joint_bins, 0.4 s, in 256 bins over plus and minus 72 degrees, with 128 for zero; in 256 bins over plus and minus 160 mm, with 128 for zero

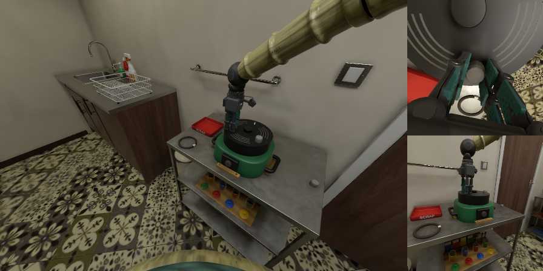R joints 150 9 30 103 154 57 152, 701 -42 177, 0 1 -100, -91 41 0, 26. Torso joints 467. Camera 136 12 530, 79 11 -60, 14 -99 0

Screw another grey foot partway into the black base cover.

131 122 122 128 138 125 153 0 128
